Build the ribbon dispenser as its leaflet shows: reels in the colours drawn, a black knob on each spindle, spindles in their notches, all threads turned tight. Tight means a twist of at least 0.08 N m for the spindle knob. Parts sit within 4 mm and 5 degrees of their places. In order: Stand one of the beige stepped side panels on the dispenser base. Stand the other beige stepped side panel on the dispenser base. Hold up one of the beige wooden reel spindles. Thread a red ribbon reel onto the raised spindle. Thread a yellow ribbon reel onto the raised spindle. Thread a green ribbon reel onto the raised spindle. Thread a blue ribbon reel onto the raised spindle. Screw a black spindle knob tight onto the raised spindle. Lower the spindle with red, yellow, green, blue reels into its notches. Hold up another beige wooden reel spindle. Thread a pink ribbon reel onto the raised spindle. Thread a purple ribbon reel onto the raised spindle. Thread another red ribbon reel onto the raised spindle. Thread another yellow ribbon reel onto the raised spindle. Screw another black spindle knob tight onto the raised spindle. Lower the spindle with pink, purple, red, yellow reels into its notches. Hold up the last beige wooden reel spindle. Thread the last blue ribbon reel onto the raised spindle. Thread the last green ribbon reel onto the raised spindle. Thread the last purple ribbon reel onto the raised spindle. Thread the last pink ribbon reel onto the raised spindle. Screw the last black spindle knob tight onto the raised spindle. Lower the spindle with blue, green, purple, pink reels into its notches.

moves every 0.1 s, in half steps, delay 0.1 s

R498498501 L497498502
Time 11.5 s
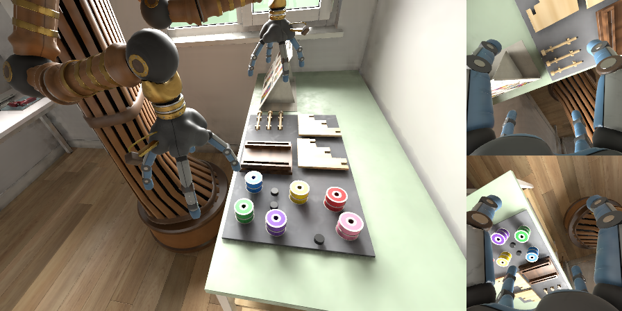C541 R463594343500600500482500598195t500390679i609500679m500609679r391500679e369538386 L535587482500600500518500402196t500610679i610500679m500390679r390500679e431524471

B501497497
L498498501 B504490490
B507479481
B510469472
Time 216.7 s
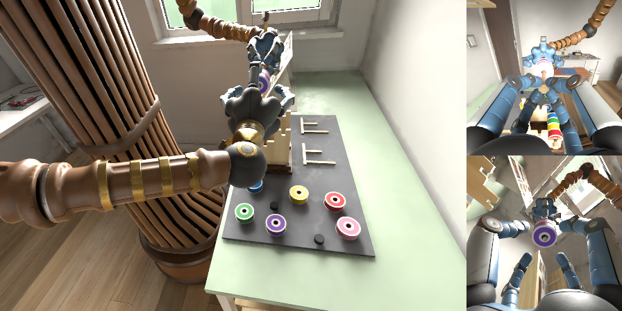C541 R509565383517502599499400502083t500449679i552500679m500551678r449500678e401531289 L515564429481500402430429513016t500517679i519500679m500482679r482500679e446546560

R543540462461484491500 Lt501485491
R553544473457482492500 Lt501485491
R553544477455484492500e601440457 Lt501485491
R549542477454484490500e600434461 Lt501485491
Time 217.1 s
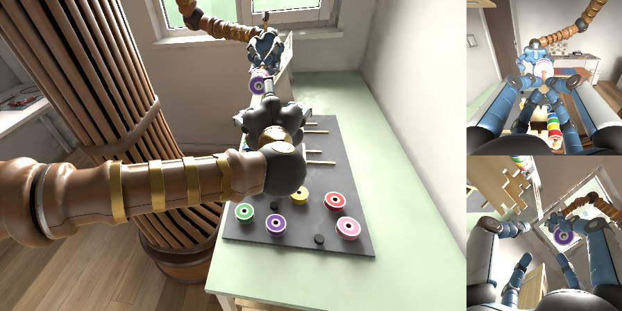C541 R518576373506529595491405530083t500449679i552500679m500551678r449500678e421521279 L516564429481500402431429513016t500517679i519500679m500482679r482500679e446546560

R549542475454484490500e599434471 Lt501485491
R549542475454484490500e598436479 Lt501485492
R551542475454486490500e599436487 Lt501485492
R549544477454484490500e600436495 Lt501485491
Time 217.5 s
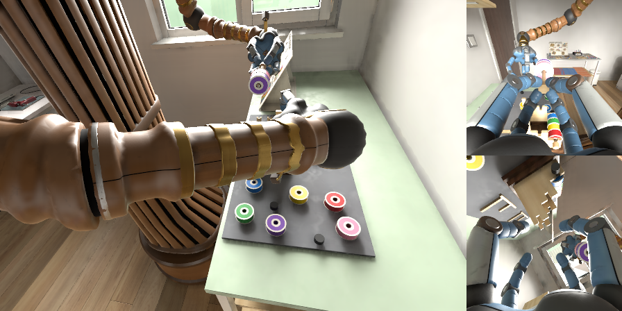C541 R529587367497559580479421557083t500449679i552500679m500551678r449500678e442507275 L515564429481500402430429513016t500517679i519500679m500482679r482500679e446546560

R549544477454484488500e601436505 Lt501485491
R549544477454484488500 Lt501485491
R549544477454484490500 Lt501485491
R548546478452486490500 Lt501485491
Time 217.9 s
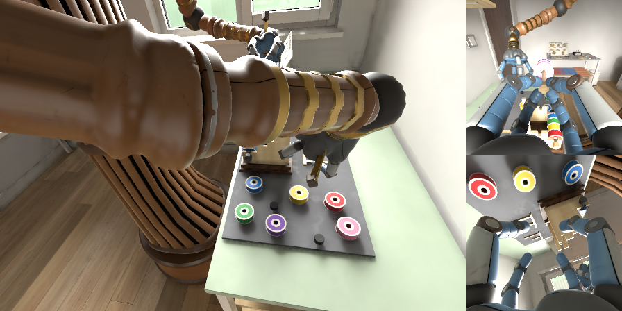C541 R541598361494583556464446576083t500449679i552500679m500551678r449500678e464495277 L516564429481500402430429513016t500517679i519500679m500482679r482500679e446546560

R548546478452484488500e602450539 Lt501485491
R548546478454484490500e601456549 Lt501485491
R550548479454484490500 Lt501485491
R546560480456484490500 Lt501485491
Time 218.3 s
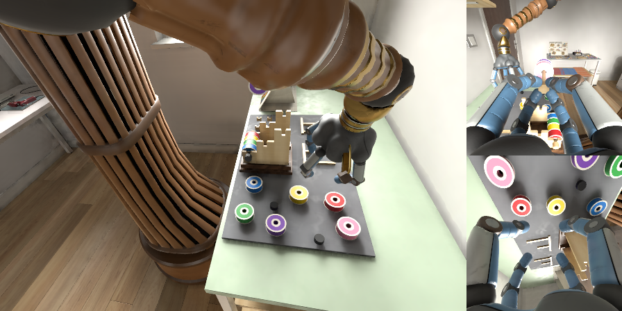C541 R552609354495597524452477584083t500449679i552500679m500551678r449500678e485486287 L515564429481500402430429513016t500517679i519500679m500482679r482500679e446546560

R540570481460486489500 Lt501485491r513500493
R523572487473492493500e548526558 Lt501485491
R505564495e523534539 Lt501485491
R494540499496500499500 Lt501485491
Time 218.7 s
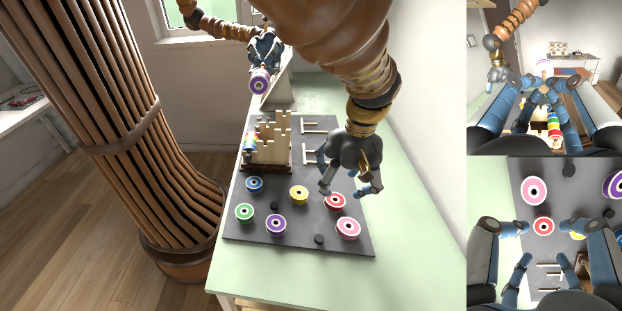C541 R561624351499600501443499582083t500449679i552500679m500551678r449500678e495491299 L516564429481500402430429513016t500517679i519500679m500482679r482500679e446546560

Lt501485491
Lt501485491
Lt501485491
R498504500t500502500i497500500m500498500r502500500 Lt501485491
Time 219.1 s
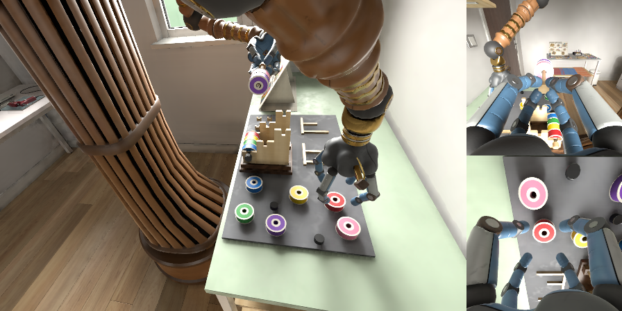C541 R560627350500600500443500582083t500449679i552500679m500551678r449500678e496492300 L515564429481500402430429513016t500517679i519500679m500482679r482500679e446546560

R498522500t500504500i495500500m500496500r504500500 Lt501485491
R498540500t500504500 Lt501485491m500523486
R498544498t500504500i495500500m500496500r504500500 Lt501485491
R496538499t500504500i495500500m500496500r504500500 Lt501485491
